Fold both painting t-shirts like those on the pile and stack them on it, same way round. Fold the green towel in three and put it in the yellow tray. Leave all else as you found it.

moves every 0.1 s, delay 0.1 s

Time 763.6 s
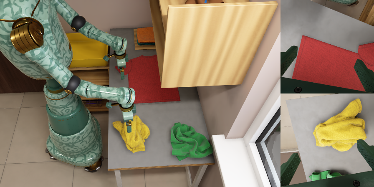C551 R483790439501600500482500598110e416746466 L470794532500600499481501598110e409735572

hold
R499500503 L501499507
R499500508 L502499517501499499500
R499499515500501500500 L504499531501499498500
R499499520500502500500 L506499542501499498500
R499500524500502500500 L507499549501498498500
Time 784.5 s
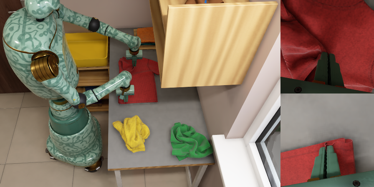C551 R477841512500600500400501495002e413793477 L489841590499600500600501505002e422768613

hold
hold
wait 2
R501500500500500500524 L501500500500500500524
R503500500 L503499500
R505499500 L506499500
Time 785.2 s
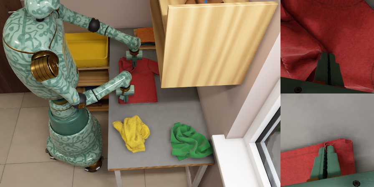C551 R477842512501600500400501495016e413793477 L489841590500600500600500505013e423768612

R506499500 L507499501
R506499500 L508499501
R507498501 L508498500
R507498501 L508498500
R506499500e508497499 L508498500
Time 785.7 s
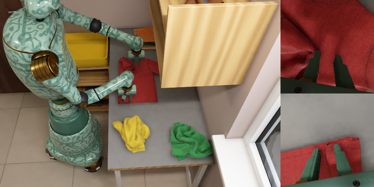C551 R480841513500600500400500495026e416792478 L493841590500600500600500505026e426766609

R506499500 L507499500
R507498500 L507498501
R505498501 L506498500
R503499500 L504499501
L502499500
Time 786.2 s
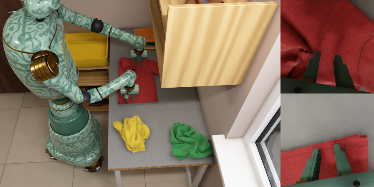C551 R484841513500600500400500495026e419791479 L497840590500600500600500505026e429763604

R500499500
R500499500
hold
R500498500500500500508 L500498501500500500508
R501492499 L501492501
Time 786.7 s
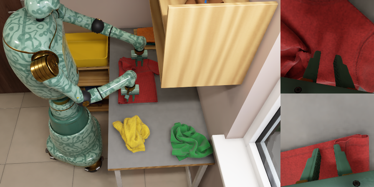C551 R484840513500600500400500495026e420790479 L498840590500600500600500505026e430763603

R502483499 L503484502
R504473499500499500500 L503474502500499500500
R507466498500498500500 L502466501500497500500
R510463497500496500500e526489484 L501463501500496500500
R511463497500494501500 L500463500500495500500
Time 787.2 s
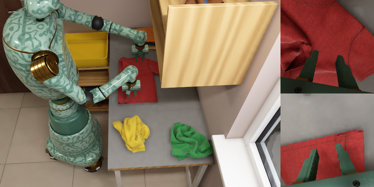C551 R486828512501600500400501492034e424789476 L499828591500600500600500508034e430761608

R513463497500494501500 L500463499500494500500
R514465497500494501500 L499465499500494501500
R512471497500495500500 L498471499500495501500
R509479498500497500500 L499479499500496500500
R505489499500498500500 L499490499
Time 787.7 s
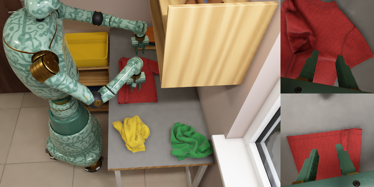C551 R493810511501600500402501482034e438780468 L499810591501600500599499517034e430756615

hold
L499499500
hold
hold
B502501499
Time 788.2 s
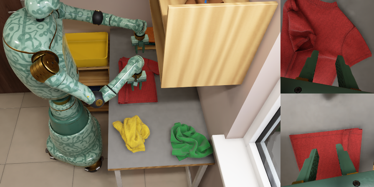C551 R494809510500600500402500481034e441778468 L499809591500600500598500518034e430756615

L500500500 B505503497
B509505495
B513507492
B517509490
B519510489
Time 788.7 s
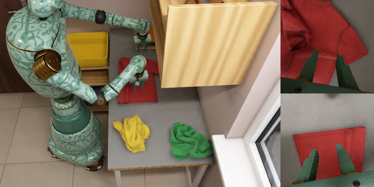C551 R497809511501600500401501483034e443778469 L504809591500600500599500516034e435755617

B522511488
B524512487
B524513486
B525514485
B525514485
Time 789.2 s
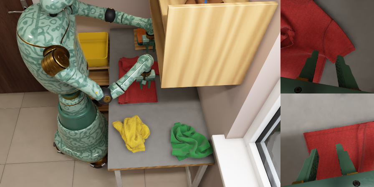C551 R508809513500600500401500488034e451778474 L518809593500600500599500512034e449755622

B525513486
B523512487
B521511488
B518509490
B515508491
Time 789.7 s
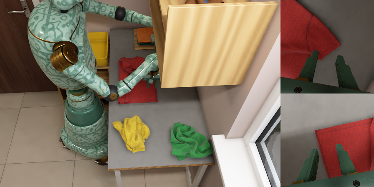C551 R518809515500600500400500493034e459778478 L532809594500600500600500507034e466755626

B511506493
B508504496
hold
hold
hold
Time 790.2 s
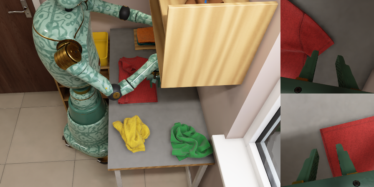C551 R522809516500600500400500494034e463778480 L537809594500600500600500505034e473755628

R499500500 L499500500
R500507500e496511510 L500507500e501507501
R500516500e494524517 L500516500e502517502
R499523501e494530519 L500523500e502524503
R500526501e495530516 L500527500e502526502
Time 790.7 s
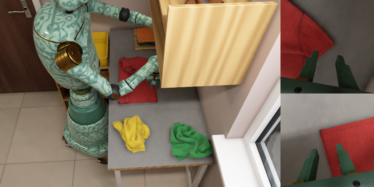C551 R522814515500600500400500494034e462783484 L537814594500600500600500505034e473759628

R500524500500500500500e499525505 L500524500e502524503
R499522500e503522495 L499521500e503522504
R500518499e506520490 L499517500e503519506
R500513500e509518486 L499513500e504518507
Re508510488 Le504509506
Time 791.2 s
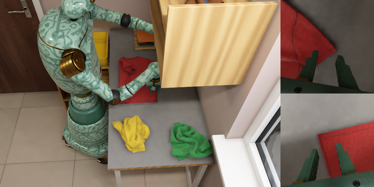C551 R522826516500600500400500494034e461797486 L537826594500600500600500505034e474771630

R499500500
hold
hold
hold
L494500498
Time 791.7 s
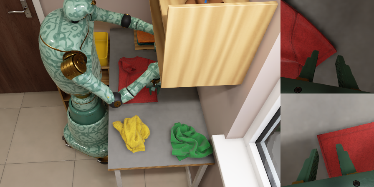C551 R522826516500600500400500494034e463799483 L537826595500600500600500505034e475774632

L486500496
L478500494
L473500493
L471501492
L470502492
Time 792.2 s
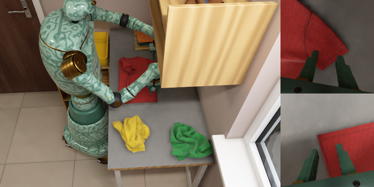C551 R522826516500600500400500494034e463799483 L527826592501600500600499505034e471776637

L470501492
L469501492
L469502492
L470502492
L470503492
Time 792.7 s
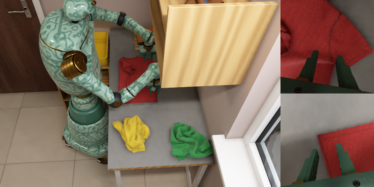C551 R522826516500600500400500494034e463799483 L511827588501600500600499505034e466778644

L469503492
L470503493
L470504493e491507504
L470505492
L471506493
